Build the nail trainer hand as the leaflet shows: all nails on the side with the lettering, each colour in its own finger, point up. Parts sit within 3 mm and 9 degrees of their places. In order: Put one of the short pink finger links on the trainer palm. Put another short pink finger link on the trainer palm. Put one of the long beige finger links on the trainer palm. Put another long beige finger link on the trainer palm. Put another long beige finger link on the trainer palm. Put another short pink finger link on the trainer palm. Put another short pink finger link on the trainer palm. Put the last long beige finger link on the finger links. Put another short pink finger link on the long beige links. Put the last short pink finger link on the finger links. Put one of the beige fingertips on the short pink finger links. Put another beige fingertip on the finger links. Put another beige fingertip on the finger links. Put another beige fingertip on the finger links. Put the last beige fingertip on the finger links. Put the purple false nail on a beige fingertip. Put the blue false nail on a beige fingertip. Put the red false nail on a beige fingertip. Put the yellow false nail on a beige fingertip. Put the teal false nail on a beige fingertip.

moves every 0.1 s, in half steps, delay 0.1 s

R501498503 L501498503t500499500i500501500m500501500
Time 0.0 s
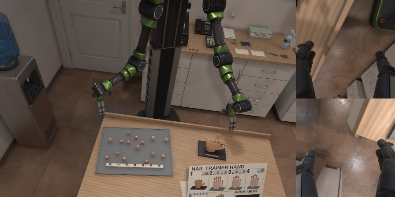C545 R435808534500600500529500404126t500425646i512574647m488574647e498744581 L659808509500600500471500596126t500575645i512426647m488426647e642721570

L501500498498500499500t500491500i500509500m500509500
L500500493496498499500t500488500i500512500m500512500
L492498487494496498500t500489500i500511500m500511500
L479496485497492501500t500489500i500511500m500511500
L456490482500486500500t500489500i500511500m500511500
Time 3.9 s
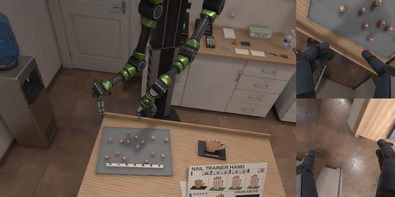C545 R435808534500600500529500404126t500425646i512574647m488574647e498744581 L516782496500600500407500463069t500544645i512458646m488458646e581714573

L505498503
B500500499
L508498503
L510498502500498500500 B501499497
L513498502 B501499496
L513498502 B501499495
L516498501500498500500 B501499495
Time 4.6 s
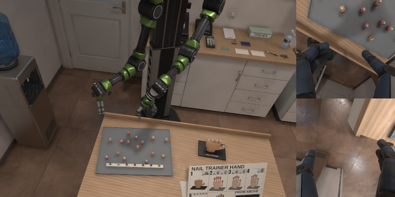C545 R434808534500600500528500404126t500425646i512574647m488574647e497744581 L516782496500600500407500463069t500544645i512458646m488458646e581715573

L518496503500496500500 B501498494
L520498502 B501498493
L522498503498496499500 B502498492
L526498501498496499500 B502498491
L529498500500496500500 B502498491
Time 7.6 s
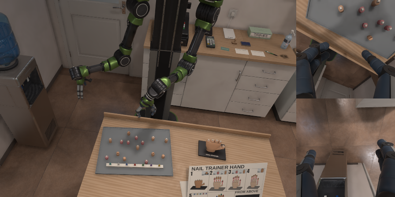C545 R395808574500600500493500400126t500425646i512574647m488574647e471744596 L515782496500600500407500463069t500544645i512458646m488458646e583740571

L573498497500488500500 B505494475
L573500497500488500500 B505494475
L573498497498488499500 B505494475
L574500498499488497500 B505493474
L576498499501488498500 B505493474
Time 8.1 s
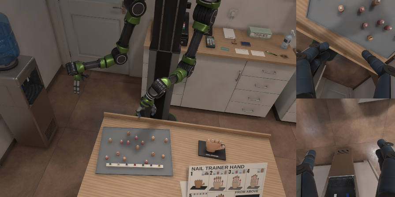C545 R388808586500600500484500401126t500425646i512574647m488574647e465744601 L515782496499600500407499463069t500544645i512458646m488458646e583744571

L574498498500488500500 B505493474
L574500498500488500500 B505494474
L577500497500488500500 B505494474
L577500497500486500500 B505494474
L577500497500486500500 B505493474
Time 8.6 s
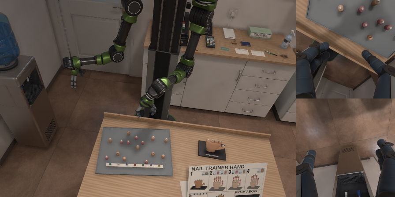C545 R381808600500600500475500403126t500425646i512574647m488574647e459744608 L515782496500600500407500464069t500544645i512458646m488458646e581746571

L574498498500486500500 B505493474
L574498498499488497500 B505493475
L574498498499488497500 B505494475
L574500498500488500500 B505494474
L576500496500488500500 B505494474
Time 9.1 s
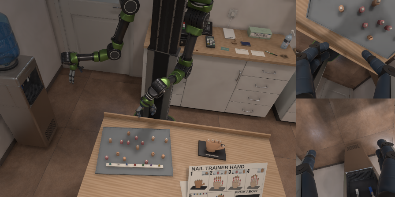C545 R376808614500600500465500406126t500425646i512574647m488574647e454744614 L515782496500600500407500463069t500544645i512458646m488458646e579748572

L574498498500488500500 B505493475
L573498497500488500500 B505494475
L572500498500488500500 B505494475
L571500496500488500500 B504494475
L572500498501488498500 B504493476
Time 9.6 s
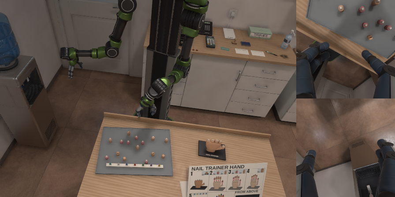C545 R372808629500600500457500410126t500425646i512574647m488574647e450744621 L515782496499600500407499464069t500544645i512458646m488458646e576748573

L570498497499488497500 B505494477
L569500499499488497500 B505494477
L568500496498488499500 B504494477
L568500496500490500500 B504494477
L566498497500490500500 B505495478
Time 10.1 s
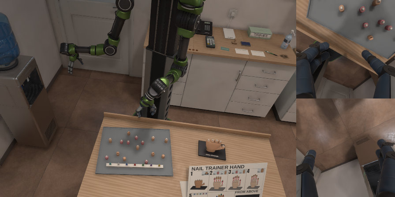C545 R370808642500600500449500414126t500425646i512574647m488574647e447744628 L515782496500600500407500463069t500544645i512458646m488458646e572748576

L564500498500490500500 B505495478
L563500497500490500500 B504495479
L563500497500490500500 B504495479
L560498498500490500500 B504495480
L557498498500490500500 B504495481
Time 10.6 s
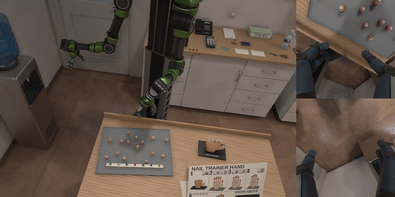C545 R369808655500600500442500418126t500425646i512574647m488574647e444744635 L515782496500600500407500464069t500544645i512458646m488458646e567748579

L554500499499490497500 B503495482
L553500498499490497500 B503495482
R503498499 L553500498500492500500 B503496482
L550500498500492500500 B504496483
L548500497500492500500 B503496484
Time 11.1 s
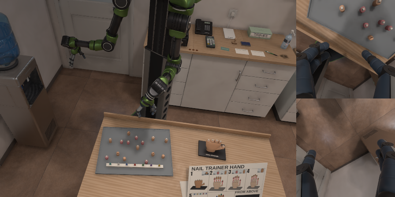C545 R368808666500600500437500423126t500425646i512574647m488574647e442744640 L515782497500600500407500463069t500544645i512458646m488458646e562747581

L547500496500492500500 B503496485
L546498497500492500500 B503497485
L544498499500494500500 B503497486
L540500498500494500500 B503496487
L537500499500494500500 B502496488
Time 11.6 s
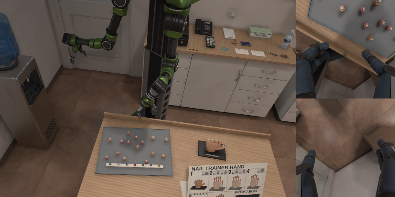C545 R369808674500600500433500426126t500425646i512574647m488574647e441744645 L516782496499600500407500463069t500544645i512458646m488458646e556746583

L534500499499494497500 B502497488
L533500498499494497500 B502498489
L533500498 B502498490
L529500496500496500500 B502498491
L528500498500496500500 B502498492
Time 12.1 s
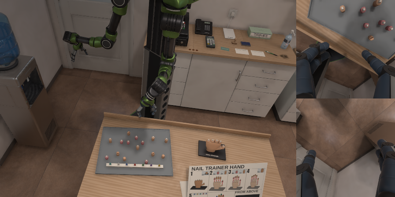C545 R370808681500600500429500429126t500425646i512574647m488574647e441744649 L516782496500600500407500463069t500544645i512458646m488458646e551746584

L523500499500496500500 B502498493
L522500500500496500500 B501498493
L519498501 B501498494
L517498500 B501499495
L514500500500498500500 B501499496
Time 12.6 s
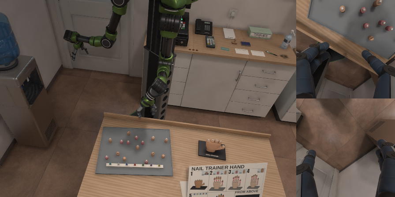C545 R370808685500600500428500431126t500425646i512574647m488574647e440744651 L516782496500600500407500463069t500544645i512458646m488458646e548746585

L511500498
L508500498 B500500498
L507500500
hold
hold
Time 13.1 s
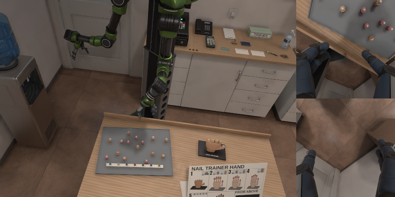C545 R370808687500600500427500432126t500425646i512574647m488574647e440744652 L516782496500600500407500463069t500544645i512458646m488458646e547746585

hold
hold
R503502499 L503502499
R503514499e500514500 L503514499e500514500
R503530499e500532500 L503532499e500532500
R502548501e500546500 L502550501e501546503
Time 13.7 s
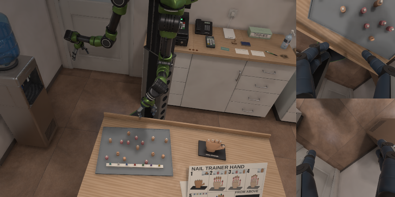C545 R370809687500600500427500432126t500425646i512574647m488574647e440744652 L516784496500600500407500463069t500544645i512458646m488458646e547746586

R502558501e499550502 L502560501e501550503
R502558501e500550500 L502558501e501550503
R503552499e500550500 L503554499e500550500
R503548499e500550500 L503550499e500550500
R503546499e500550500 L504548501e500550500
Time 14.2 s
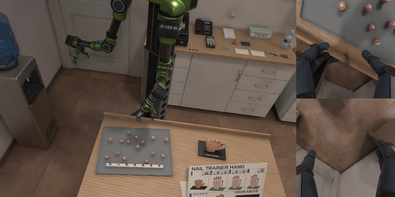C545 R370822687500600500427500432126t500425646i512574647m488574647e440755652 L516796496500600500407500463069t500544645i512458646m488458646e547756586

R503540499e500552500 L504540501e498552499
R502524501e503540499 L504524501e499540497
L503510499
hold
hold
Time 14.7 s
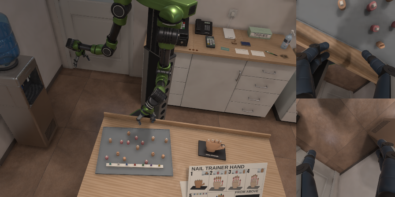C545 R370828687500600500427500432126t500425646i512574647m488574647e440764652 L517802496500600500407500463069t500544645i512458646m488458646e547766586

hold
L492508490500498500500
L480516476500494500500
L459532450500490500500
L441544430500486500500
L433550417499484502500
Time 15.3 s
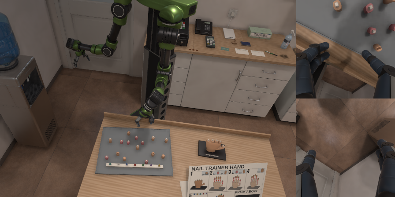C545 R370828687500600500427500432126t500425646i512574647m488574647e440764652 L513805493501600500408501460069t500544645i512458646m488458646e547767582

L435548421499484502500
R503498499 L452534443499488502500
L474520467
hold
L499502497
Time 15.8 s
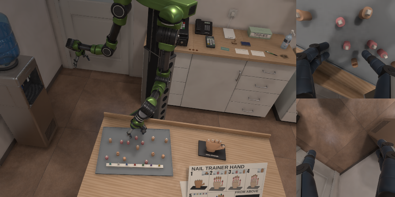C545 R370828687500600500427500432126t500425646i512574647m488574647e440764652 L501814478501600501413501452069t500544645i512458646m488458646e544768567

hold
hold
hold
hold
hold
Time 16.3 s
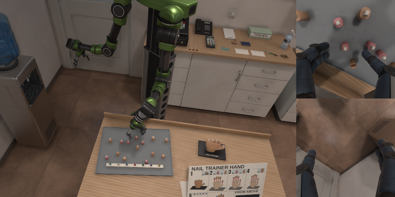C545 R370828687500600500427500432126t500425646i512574647m488574647e440764652 L501814478500600500413500451069t500544645i512458646m488458646e544768567

L502500501
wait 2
L502508501t500492500i500508500m500508500
L502514501t500488500i500512500m500512500
L503522499t500488500i500512500m500512500
L503526499t500488500i500512500m500512500
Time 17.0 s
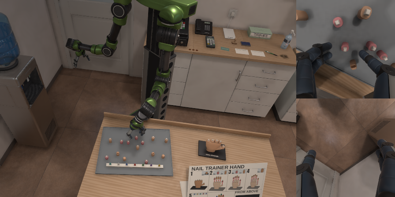C545 R370828687500600500427500432126t500425646i512574647m488574647e440764652 L501816478500600500413501451053t500536646i512466647m488466647e544768567

L503526499t500488500i500512500m500512500
L502524501t500488500i500512500m500512500
L501516498t500488500i500512500m500512500
L502512501t500498499i500502499m500502499
Lt500492497i500506498m500506498
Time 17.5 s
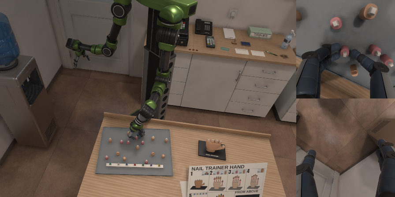C545 R370828687500600500427500432126t500425646i512574647m488574647e440764652 L501821477500600500413500451019t500518646i512482647m488482647e545768567

L502502501t500498500i500502500m500502500
Lt500493498i500506499m500506499
Lt500489496i500509497m500509497
Li500508497m500508497
Li500508497m500508497
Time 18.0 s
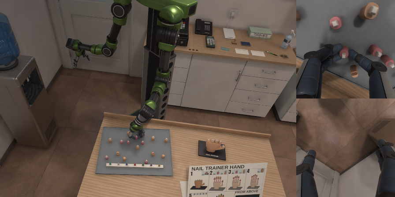C545 R370828687500600500427500432126t500425646i512574647m488574647e440764652 L501821478500600500413500451010t500513644i512486645m488486645e545768567

hold
L503496499t500490496i500509497
L503484499m500508497
L503470499m500509497
L504456501
L507450500500498500500t500489496i500510497
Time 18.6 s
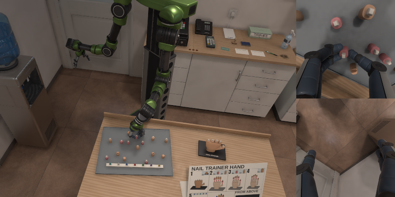C545 R370828687500600500427500432126t500425646i512574647m488574647e440764652 L501818477500600500413500451009t500513644i512486646m488486645e544768567

L516454499
L529466496500494500500t500489495i500510496
L552476492500490500500t500488495i500511496m500510497
L574480488500486500500m500510496
L602478483500482500500i500511495m500511496
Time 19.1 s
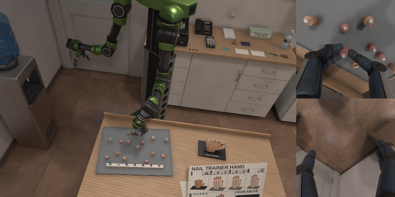C545 R370828687500600500427500432126t500425646i512574647m488574647e440764652 L506810477500600500415500448009t500512644i512486646m488486646e544768568

L626474480501478498500
L648470476501474498500t500487494i500512495
L664466474501472498500
L675464472501470498500
L679464473502468497500
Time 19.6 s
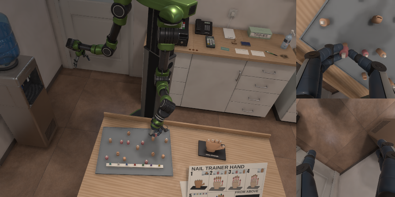C545 R370828687500600500427500432126t500425646i512574647m488574647e440764652 L536804472500600500425500433009t500512644i512487646m488487646e543768568

L680464471502468497500
L680464471502468497500
L681462470502468497500
L683462471502468497500
L683462471502468497500
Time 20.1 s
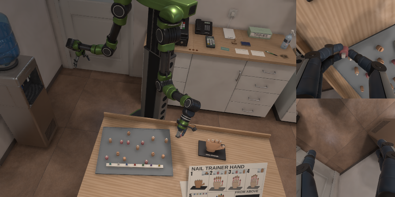C545 R370828687500600500427500432126t500425646i512574647m488574647e440764652 L575796466500600502444501417009t500512644i512486646m488487646e547768555

L683462471502468497500
L680462471501468498500
L677462472499468497500
L669464473499470497500
L658466476501472496500
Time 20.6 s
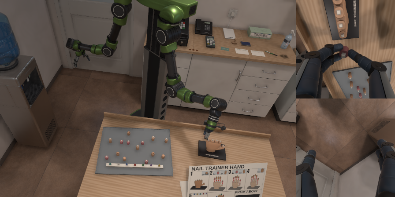C545 R371828687500600500427500432126t500425646i512574647m488574647e440764652 L613788461500600503465503406009t500512644i512486646m488487646e564763538

L636470480501476498500
L612476482501480498500
L583484485499484497500
L560498490499490497500
L535522495499494497500
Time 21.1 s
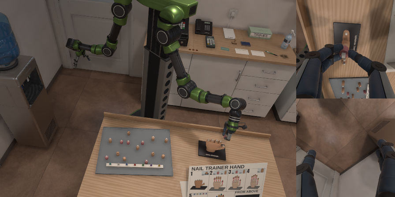C545 R371828687500600500427500432126t500425646i512574647m488574647e440764652 L639783457500600504480504402009t500512643i512486646m488487646e581753528

L520546499
L507562500
L502562501
L501546503
L501524503
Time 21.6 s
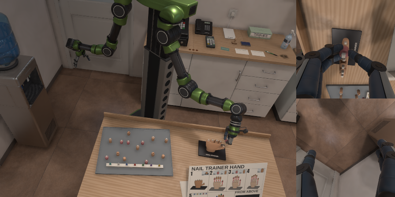C545 R371828687500600500427500432126t500425646i512574647m488574647e440764652 L643794456501600504482504402009t500512643i512486646m488487646e583752528

hold
hold
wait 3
L498498503
hold
hold
